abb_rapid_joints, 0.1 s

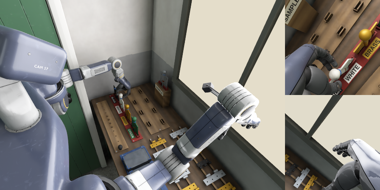R joints -10 68 15 87 -15 -115 -11, 581 -198 1259, 0 0 -100, 100 0 0, 96, tips 15 -12 123, 21 106 124, 4 106 125, -13 107 122, -28 104 102. L joints 70 71 -84 66 78 -77 -32, 473 465 989, -37 18 -91, -82 41 41, 31, tips 15 -23 124, 24 -69 126, 6 -70 125, -10 -41 61, -22 -41 55. Torso joints 709. Base. Camera 111 -338 1749, 42 63 -66, 83 -55 0
T_ROB_R: MoveAbsJ [-10.0,67.5,14.6,86.9,-14.7,-114.9,-11.2], vmax, fine, tool0;
T_ROB_R: g_MoveTo 96.0;
T_ROB_R: Set_thumb [15.0,-12.1,123.1];
T_ROB_R: Set_index [21.1,105.7,124.2];
T_ROB_R: Set_middle [4.0,106.3,125.3];
T_ROB_R: Set_ring [-12.5,106.7,121.6];
T_ROB_R: Set_little [-28.1,104.4,102.2];
T_ROB_L: MoveAbsJ [70.0,71.5,-84.3,66.4,77.7,-76.6,-31.5], vmax, fine, tool0;
T_ROB_L: g_MoveTo 31.1;
T_ROB_L: Set_thumb [14.7,-23.2,124.4];
T_ROB_L: Set_index [23.6,-69.2,125.5];
T_ROB_L: Set_middle [5.8,-69.5,125.4];
T_ROB_L: Set_ring [-10.0,-40.8,61.2];
T_ROB_L: Set_little [-22.3,-40.5,55.0];
Set_torso [709.1];
Set_base [0.0,0.0,0.0];

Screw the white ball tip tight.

T_ROB_R: MoveAbsJ [-9.9,67.7,14.6,86.8,-14.7,-115.0,-11.2], vmax, fine, tool0;
T_ROB_R: Set_thumb [14.9,-12.0,123.1];
T_ROB_L: MoveAbsJ [71.7,71.3,-85.1,69.8,70.9,-75.2,-0.4], vmax, fine, tool0;
T_ROB_L: g_MoveTo 31.0;
T_ROB_L: Set_thumb [14.7,-23.0,124.4];
T_ROB_L: Set_index [23.6,-69.3,125.5];
T_ROB_L: Set_middle [5.8,-69.7,125.4];
T_ROB_L: Set_ring [-9.9,-40.7,62.7];
T_ROB_L: Set_little [-21.3,-38.7,58.4];
Set_torso [708.1];
Set_base [0.1,0.0,0.0];
